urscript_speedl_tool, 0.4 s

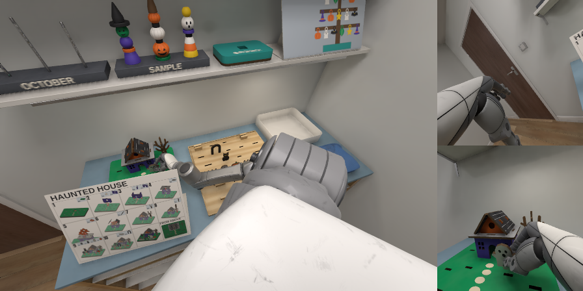R -314 694 493, -74 67 0, -27 -30 91, 0, tips 17 43 134, 18 59 135, 7 48 68, -12 46 60. L -584 527 -133, -39 89 25, 75 46 -47, 104, tips 9 10 133, 25 -112 135, 6 -113 135, -11 -113 131. Base. Head -58 47. Camera 1569, 0 73 68, 100 0 0

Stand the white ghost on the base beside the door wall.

speedl(in_tool([-0.014, -0.010, 0.015, -0.03, -0.02, 0.06]), a=5) # right
rq_move(255) # right
set_thumb([0.000, 0.000, 0.000]) # right
set_index([0.000, 0.000, 0.000]) # right
set_middle([0.000, 0.000, 0.000]) # right
set_ring([0.000, 0.000, 0.000]) # right
speedl(in_tool([0.000, 0.000, 0.000, 0.00, 0.00, 0.00]), a=5) # left
rq_move(0) # left
set_thumb([0.000, 0.000, 0.000]) # left
set_index([0.000, 0.000, 0.000]) # left
set_middle([0.000, 0.000, 0.000]) # left
set_ring([0.000, 0.000, 0.000]) # left
set_base([0.000, 0.000, 0.000])
set_head([0.00, 0.00])
